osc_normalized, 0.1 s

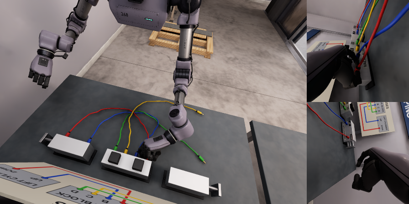R 437 -381 163, 47 -40 -79, 76 63 13, 11, tips 15 28 109, 23 65 110, 5 44 74, -11 40 66, -27 37 59. L 612 212 50, 71 -10 -70, -13 96 -26, 2, tips 13 -34 108, 22 -56 110, 5 -46 63, -12 -43 56, -28 -41 50. Base. Camera 778 227 700, -60 -8 -79, -24 97 9

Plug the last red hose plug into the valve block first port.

[0.000, 0.000, 0.000, 0.000, 0.000, 0.000, 0.76, 0.000, 0.000, 0.000, 0.000, 0.000, 0.000, 0.000, 0.000, 0.000, 0.000, 0.000, 0.000, 0.000, 0.000, 0.000, 0.003, 0.000, 0.000, 0.007, -0.001, 0.001, 0.97, -0.006, 0.022, 0.009, 0.000, -0.025, 0.013, 0.000, 0.000, 0.000, 0.000, 0.000, 0.000, 0.000, 0.000, 0.000, 0.000, 0.000, 0.000]
